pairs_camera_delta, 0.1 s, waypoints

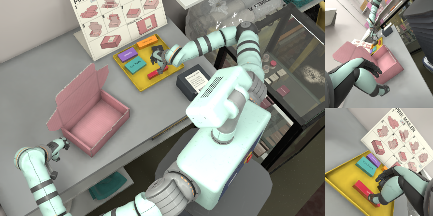R -23 -186 1722, -8 49 87, -57 -74 36, 35, tips 13 16 104, 18 64 106, 4 63 105. L -362 162 1403, -3 41 91, -45 81 -38, 34, tips 13 -16 104, 18 -63 105, 4 -63 105. Base. Camera 2340, 7 -48 -87

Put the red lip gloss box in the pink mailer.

R: position x=+4 y=-1 z=+7 rotation rx=+0.3 ry=+0.1 rz=-0.6 grip=-1 thumb thumb_x=+1 thumb_y=-1 thumb_z=+0 index index_x=+0 index_y=-1 index_z=+0 | L: position x=+0 y=+0 z=+0 rotation rx=-0.1 ry=+0.2 rz=+0.3 grip=+1 thumb thumb_x=+0 thumb_y=+0 thumb_z=+0 index index_x=+0 index_y=-1 index_z=+0 middle middle_x=-1 middle_y=+1 middle_z=+0 | base forward=+0 left=+0 turn_left=+0.0
